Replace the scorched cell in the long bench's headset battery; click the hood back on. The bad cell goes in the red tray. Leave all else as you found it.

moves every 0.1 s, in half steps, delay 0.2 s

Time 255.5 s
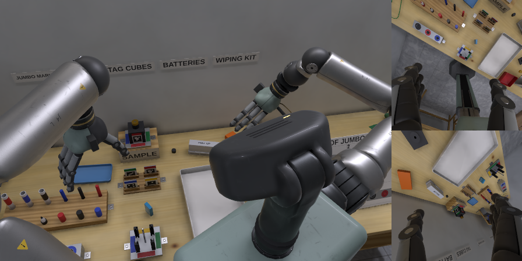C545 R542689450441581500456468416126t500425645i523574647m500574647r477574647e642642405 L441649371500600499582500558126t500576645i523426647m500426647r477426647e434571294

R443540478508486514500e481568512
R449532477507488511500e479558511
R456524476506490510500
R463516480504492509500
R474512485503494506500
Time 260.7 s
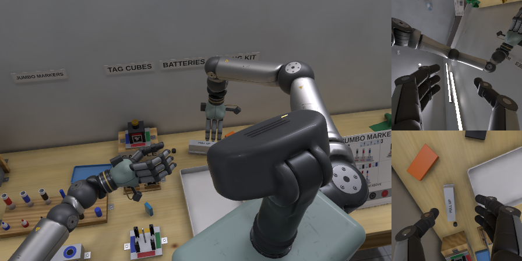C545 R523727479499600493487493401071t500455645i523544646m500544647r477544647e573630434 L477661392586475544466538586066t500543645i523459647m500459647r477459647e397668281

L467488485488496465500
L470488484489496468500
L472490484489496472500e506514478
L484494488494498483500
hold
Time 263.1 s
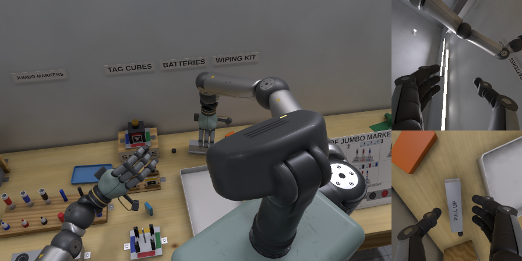C545 R516748485499600492485492401057t500461645i523536646m500536647r477536647e556647433 L467658388572455552479558579066t500543645i523459647m500459647r477459647e399675273

R501518498t500505500i500495500m500495500r500495500
Rt500505500i500495500m500495500r500495500
R502498497t500506500i500495500m500495500r500495500
Rt500506500i500495500m500495500r500495500
Rt500506500i500495500m500495500r500495500
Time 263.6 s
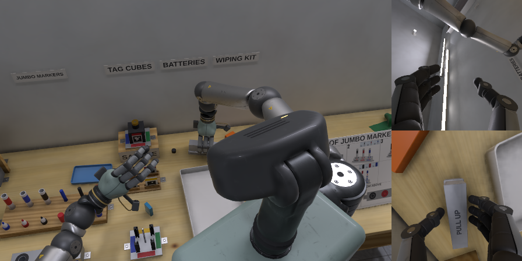C545 R516755485499600493485493401044t500468645i523530647m500529647r477529647e554651432 L467658388572455552479558579066t500543645i523459647m500459647r477459647e399675273

Rt500506500i500495500m500495500r500495500
Rt500506500i500495500m500495500r500495500
Rt500506500i500495500m500495500r500495500
Rt500501500i500495500m500495500r500495500
Rt500508497i500497499m500497499r500497499
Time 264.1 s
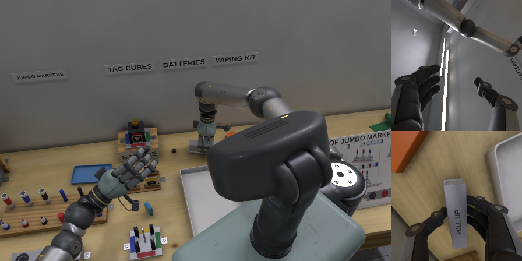C545 R516755485499600493485493401029t500476645i523523647m500523647r477523647e554651432 L467658388572455552479557579066t500543645i523459647m500459647r477459647e399675273

Rt500522491i500490497m500490497r500490497
Rt500534483i500484494m500484494r500484494
Rt500535481i500482493m500482493r500482493
Rt500535481i500480492m500480492r500480492
R502494497
R502480497
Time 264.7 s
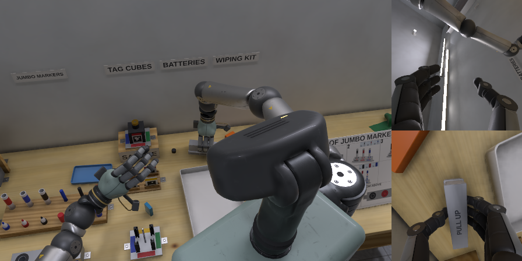C545 R516755485499600493485493401025t500478644i523521646m500521647r477521646e554651432 L467658388572455552479558579066t500543645i523459647m500459647r477459647e399675273

R502462497i500481493
R500440496
R500422493499500502500
R491408481495500509500
R480402467492500514500
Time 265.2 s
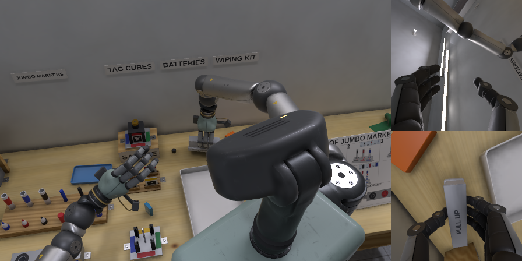C545 R516744485499600492485492401025t500479644i523521646m500521646r477521646e558643434 L467658388572455552479557579066t500543645i523459647m500459647r477459647e399675273

R473404456489500519500
R468408448487502522500e544456500
R467412446486502524500
R466412443485500526500
R467416441485500526500
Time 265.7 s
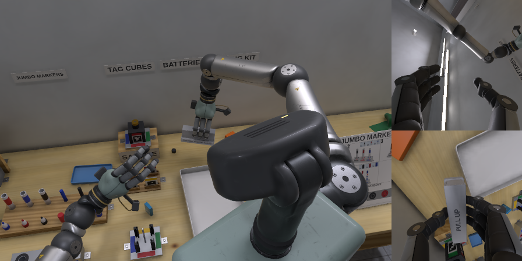C545 R507719473481597483487480403025t500479644i523521646m500521646r477521646e573630434 L467658388572455552479557579066t500543645i523459647m500459647r477459647e399675273

R466416440486500524500
R468418437484500523500
R469422435484500523500
R471424432486498524500
R473426428486498524500
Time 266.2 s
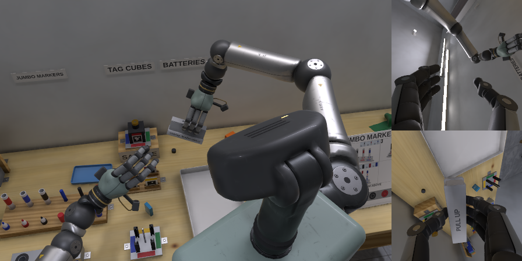C545 R497698457460586470493465407025t500479644i523521646m500521646r477521646e586628433 L467658388572455552479557579066t500543645i523459647m500459647r477459647e399675273

R474426426484498523500
R477426426485498521500
R478424424484496523500e534508494
R482426424485496521500e534508494
R487426425485496521500e527512493
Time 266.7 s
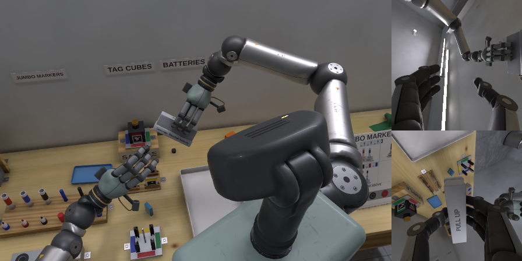C545 R488677438443571459503452412025t500479644i523521646m500521646r477521646e597630432 L467658388572455552479557579066t500543645i523459647m500459647r477459647e399675273

R488426426486496520500t500534482e526512495
R490424427486496520500
R491422425487494522500
R496426428486494520500
R496432432487494518500
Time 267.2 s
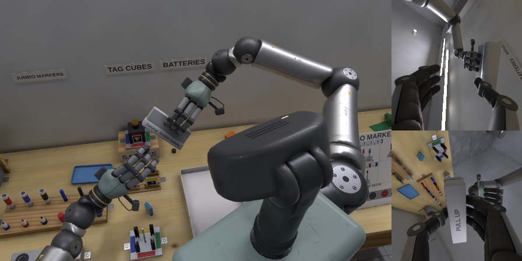C545 R484657418433554449516443419025t500479644i523521646m500521646r477521646e605633430 L467658388572455552479557579066t500543645i523459647m500459647r477459647e399675273

R493444440489496514500
R490460450493496512500
R486482461495498509500
R481498473
R488504486
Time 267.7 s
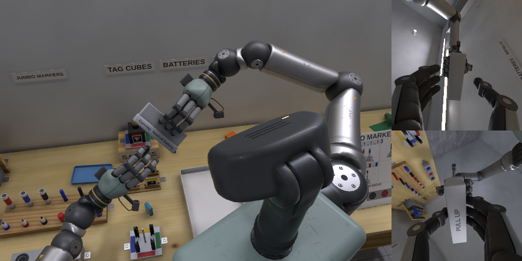C545 R481644403429541442526440425025t500479644i523521646m500521646r477521646e606636430 L467658388572455552479557579066t500543645i523459647m500459647r477459647e399675273

hold
R502498497
L504498498
hold
hold
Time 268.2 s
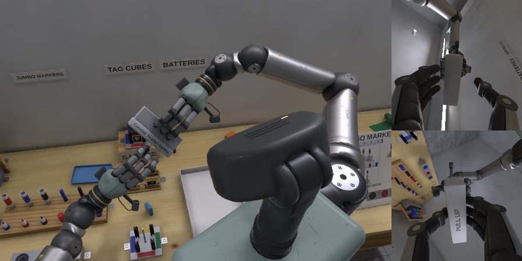C545 R479644401429541442526439425025t500479644i523521646m500521646r477521646e605637430 L467658388572455552479557579066t500543645i523459647m500459647r477459647e399675273

hold
R501498498
hold
R503498499
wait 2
R501498498
hold
Rt500533483i500480492m500480492r500480492 L510492499502496497500t500496500i500503500m500503500r500503500
L524478503507490492500t500495500i500505500m500505500r500505500
L533472508508490491500t500495500
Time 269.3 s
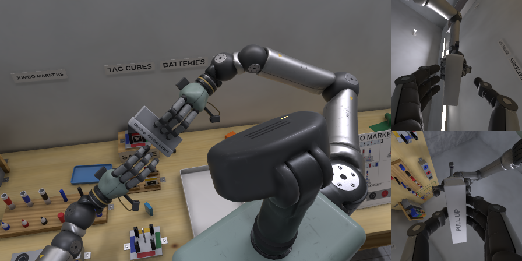C545 R479645402429541442526439425025t500479644i523521646m500521646r477521646e605637430 L467658388572454552479557579066t500543645i523459647m500459647r477459647e399676273

L531476511t500495500i500505500m500505500r500505500
L520484509t500495500i500505500m500505500r500505500
L507492504t500495500i500505500m500505500r500505500
Lt500495500i500505500m500505500r500505500
L502498497t500495500i500505500m500505500r500505500
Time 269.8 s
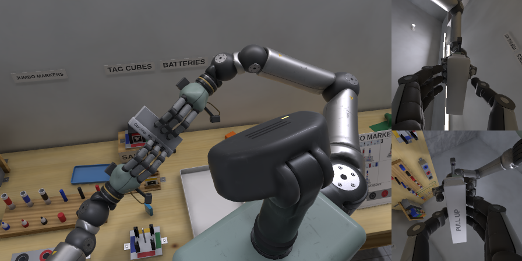C545 R479645402429541442526439425025t500478644i523521646m500521646r477521646e605637430 L474652391567449554478556580052t500536645i523466647m500466647r477466647e400679277

L502498497t500495500i500505500m500505500r500505500
Lt500495500i500505500m500505500r500505500
Lt500495500i500505500m500505500r500505500
Lt500495500i500505500m500505500r500505500
Lt500499500i500501500m500501500r500501500
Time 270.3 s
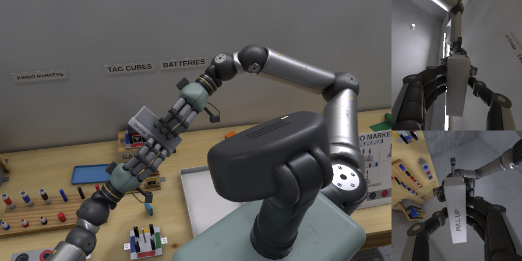C545 R479645402429541442526439425025t500478644i523521646m500521646r477521646e605637430 L474652391567449554478556580039t500530645i523473647m500473647r477473647e400679277

Lt500486496i500507498m500507498r500507498
Lt500472489i500514495m500514495r500514495
Lt500464482i500519493m500519493r500519493
Lt500465483
Li500520494m500520494r500520494
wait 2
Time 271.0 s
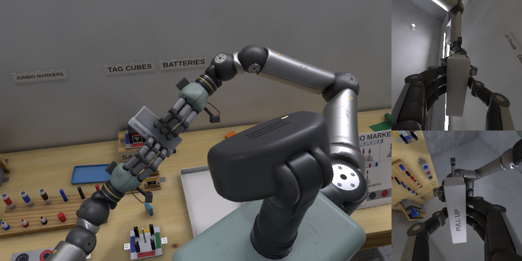C545 R479645402429541442526439425025t500478644i523521646m500521646r477521646e605637430 L474652391567449554478556580034t500527644i523475646m500475646r477476647e400679277

hold
hold
L499498497
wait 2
R506494501
R511490504
R517486510 L500500496
R521484512
R521484512
R521484515
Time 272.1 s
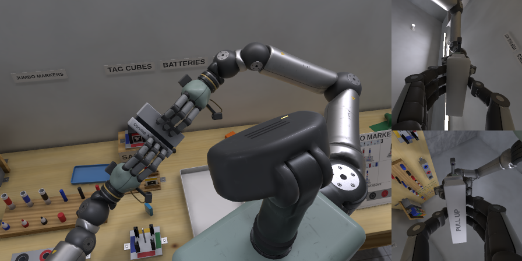C545 R482642404429540442527440425025t500478644i523521646m500521646r477521646e607636429 L473653391567449554478556580034t500527644i523475647m500475647r477475647e400679277

R526480520
R531478523e517488491
R535480528501500498500e517486491
R533488534502500497500e513486494
R520522544504502493500
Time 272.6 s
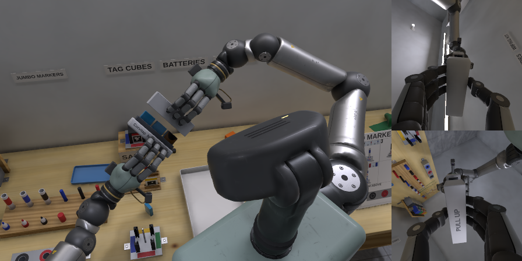C545 R489637410429541443526440425025t500478644i523521646m500521646r477521646e612634427 L473652391567449554478556580034t500527644i523475647m500475647r477475647e400679277

R505558554505504487500
R495580555507506483500
R492586556509506485500
R497588556510506483500
R498588555510504483500
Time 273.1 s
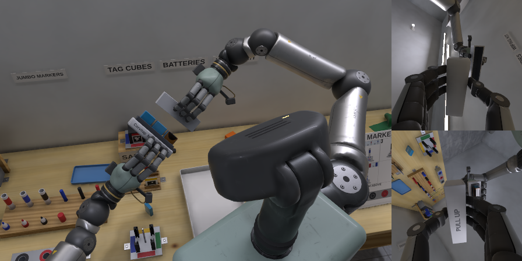C545 R491653425432551447517441421025t500478644i523521646m500521646r477521646e609633428 L473653391567449554478556580034t500527644i523475647m500475647r477475647e400679277

R500588556510504483500
R502586555513504482500
R506586557514504480500e461490512
R509584556514504480500e463490511
R513584557514504480500
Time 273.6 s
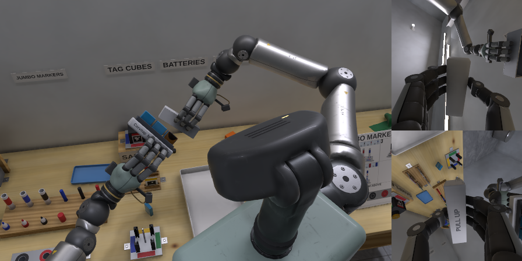C545 R492678441441567455505447415025t500478644i523521646m500521646r477521646e600632431 L473652391567449554478556580034t500527644i523475647m500475647r477475647e400679277

R516584556514504480500
R517586557515502479500
R522584557515502479500
R525580556517502480500
R528584554518502478500
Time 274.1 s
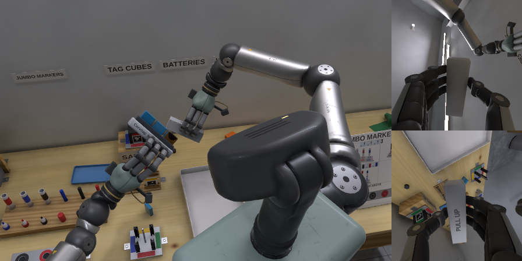C545 R497702457454582466494459409025t500478644i523521646m500521646r477521646e589633434 L473652391567449554478556580034t500527644i523475647m500475647r477475647e400679277

R531582553518500478500t500533484r500479492
R533580554518500478500
R533580554518500478500
R536584554519498476500e437520500
R535582551519498476500e439522501
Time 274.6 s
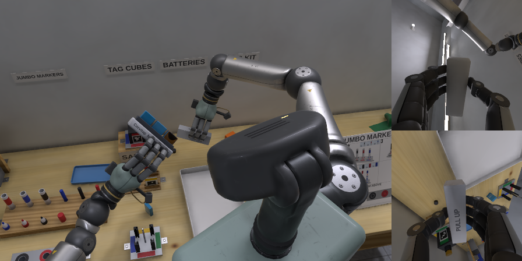C545 R507726473473594479487475404025t500478644i523521646m500521646r477521646e576637435 L473652391567449554478556580034t500527644i523475647m500475647r477475647e400679277

R534584545517500480500e443532499
R526584534514500485500
R520582521511500490500
R513574510
R503558502
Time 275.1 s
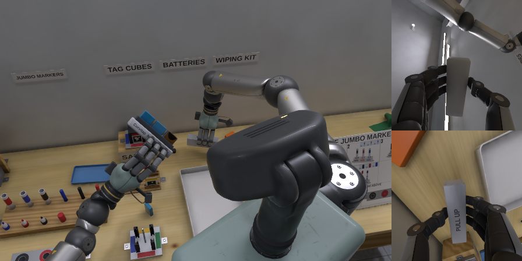C545 R515749485490599492485490402025t500478644i523521646m500521646r477521646e564646435 L473652391567449554478556580034t500527644i523475647m500475647r477475647e400679277

R501542498
R500526496
R502512497
hold
hold
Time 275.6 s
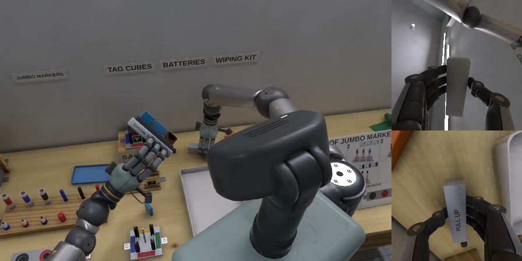C545 R516759486490599493485492401025t500478644i523521646m500521646r477521646e560653434 L473652390567449554478556580034t500527644i523475647m500475647r477475647e400679277

R502502497
Rt500525489i500485494m500484494r500484494
Rt500509497i500495498m500494498r500494498 Lt500466485i500521493m500521493r500521493
Rt500499500i500500501m500501500r500501500
Ri500501500
Rt500499500
Rm500501500r500500499
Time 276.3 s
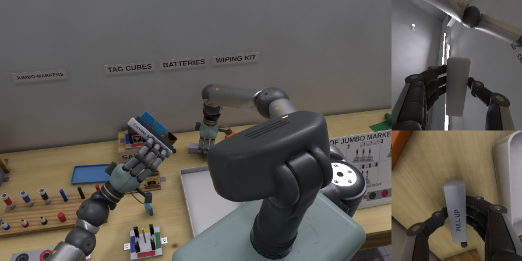C545 R516759486490599493485492401028t500477644i523523647m500523647r477523647e560653433 L473652391567449554478556580034t500527644i523475647m500475647r477476647e400679277

Rt500497500i500502500m500502500r500502500
Rt500493500i500507500m500507500r500507500
Rt500488500i500511500m500509500r500511500
Rm500509500
R502494497t500494500r500505500
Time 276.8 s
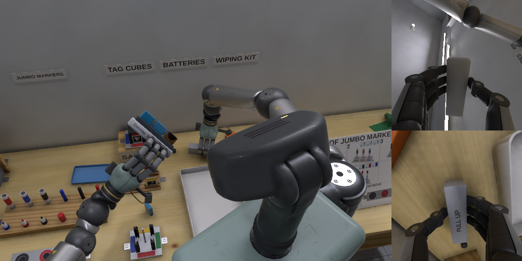C545 R516760486490599493485491401037t500472645i523527646m500527647r477527647e560653433 L473652391567449554478556580034t500527644i523475647m500475647r477476647e400679277

R502480497i500502500
R501466498m500501500
R499450497
R494440494499500502500
R486434492499502506500
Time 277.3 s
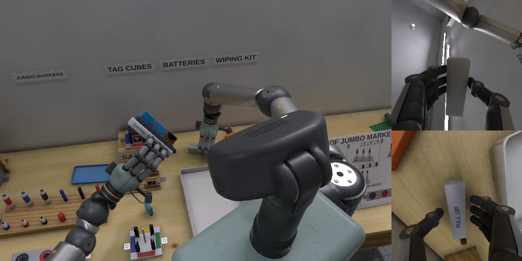C545 R516755486490599493485491402051t500465645i523534646m500534647r477534646e562649434 L473652391567449554478556580034t500527644i523475647m500475647r477476647e400679277

R479436492498504511500
R476442490497504512500
R478454489497504512500
R486474492498502508500
hold
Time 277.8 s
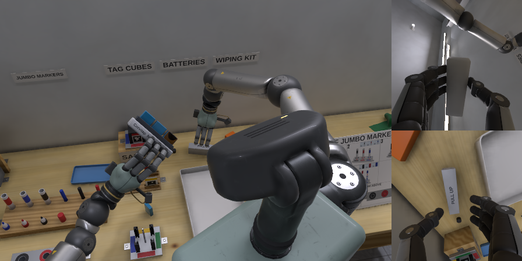C545 R510739484482598492483489402051t500465645i523534646m500534647r477534646e569641435 L473652391567449554478556580034t500527644i523475647m500475647r477476647e400679277

hold
hold
Rr500501500
Rt500494502i500511502m500506501r500509502
Rt500480504i500532501m500519503r500529501
Rt500471503i500547495m500531502r500552492
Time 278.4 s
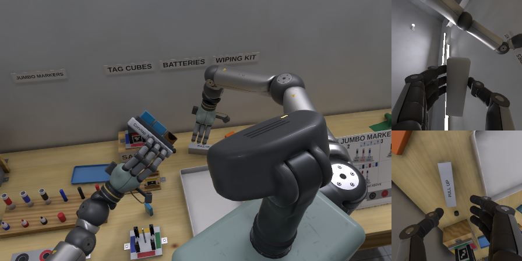C545 R509738484480597491483488402052t500465645i523534646m500534647r477534647e569641435 L473652391567449554478556580034t500527644i523475647m500475647r477476647e400679277

Rt500468499i500556481m500533498r500554484
Ri500539482r500540482
Rt500485496i500520488
Rt500491498i500508494r500508494
Rr500504497
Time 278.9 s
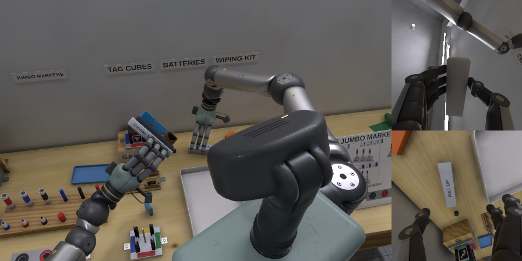C545 R509738484480597491483487402123t500431647i523598633m500571647r477597634e569641435 L473652391567449554478556580034t500527644i523475647m500475647r477476647e400679277

R498492496499500502500t500502499m500498500
R478462489497502512500t500508499m500494500
R457428482494506522500t500511499m500491500
R453412474491506527500t500510499m500490500
R454408468491506527500t500509500m500490500
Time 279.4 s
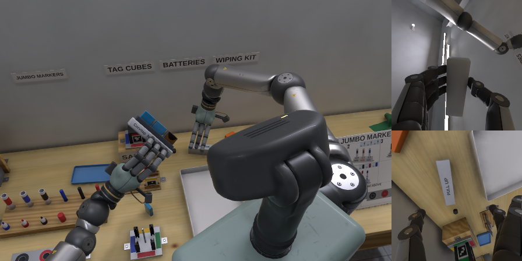C545 R505732483474596490482485403120t500431645i523602630m500569647r477602629e573639435 L473653391567449554478556580034t500527644i523475647m500475647r477476647e400679277

R460408465491504527500t500507500m500490500
R463408460489502526500t500506500m500489500
R466410455488500523500t500506500m500489500e533482496
R470412452487498522500t500506500m500489500
R475410448485498521500t500507500m500489500
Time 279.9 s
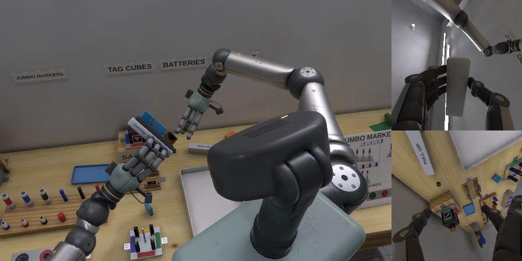C545 R493708474451585483483472405093t500442645i523602630m500553647r477602630e584634434 L473652391567449554478556580034t500527644i523475647m500475647r477476647e400679277

R480412444486496520500t500508500m500488500
R486414441487494518500t500509500m500488500
R491414437487494518500t500509500m500489500
R495418434485492517500t500509500m500495500
R497420431486492515500t500508500m500496500
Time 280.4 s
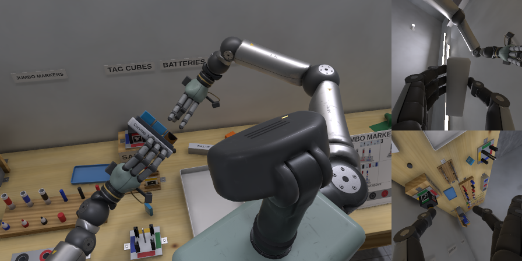C545 R486684460437572472493459409066t500452645i523602630m500536647r477602630e594632433 L473652391567449554478556580034t500527644i523475647m500475647r477476647e400679277

R502422429487490513500t500508500
R506424427487488513500t500510500
R512428425487488511500t500503499i500501499m500493499e525496494
R516432421487488511500t500514497i500499501m500477493r500498502e524498491
R520432419488486509500t500502500i500501499m500501500r500501499e527498493
